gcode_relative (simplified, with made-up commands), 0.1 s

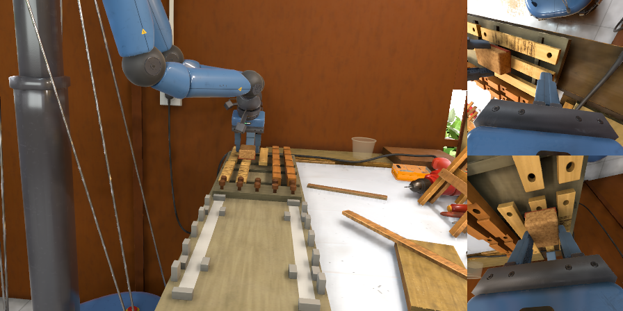R 454 84 81, 9 42 -90, -98 22 0, 50. L 486 219 65, -9 -45 -89, 19 87 -46, 0. Base. Camera 241 -1128 349, 13 96 -24, 99 -13 4

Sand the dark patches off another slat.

T1 G91 G1 X4.7 Y19.6 Z0.0 A0.0 B0.0 C0.0 S39.7
